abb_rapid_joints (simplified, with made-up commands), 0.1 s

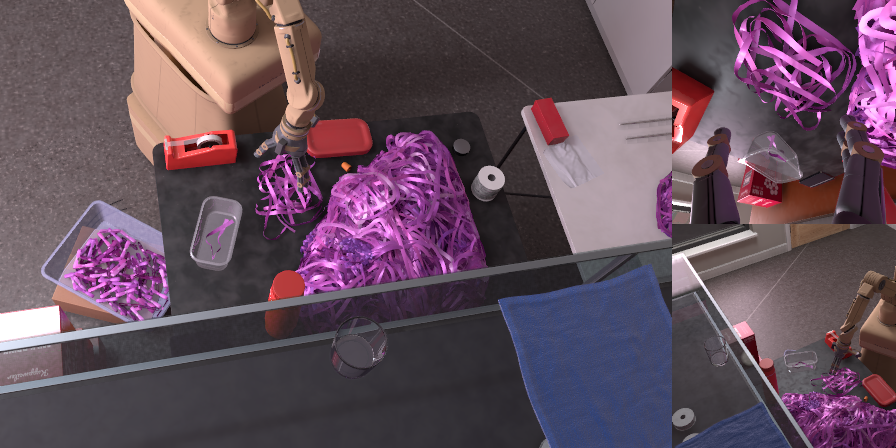R joints 13 39 102 -32 41 -19, 387 -121 112, 4 -22 -97, 98 21 0, 106, tips 0 -63 123, 10 62 123, -10 62 123. Torso joints 171. Camera 914 -679 1445, -24 38 -89, 66 74 14
MoveAbsJ [12.6,39.4,101.5,-31.7,41.2,-18.8], v10, fine, tool0;
g_MoveTo 105.9;
Set_thumb [0.0,-62.6,122.5];
Set_index [9.7,62.2,122.9];
Set_middle [-9.7,62.0,122.9];
Set_torso [171.1];

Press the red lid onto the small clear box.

MoveAbsJ [4.6,38.5,102.4,-31.9,46.0,-4.0], v400, fine, tool0;
Set_thumb [0.0,-64.1,122.9];
Set_index [9.7,62.5,122.9];
Set_middle [-9.7,62.6,122.7];
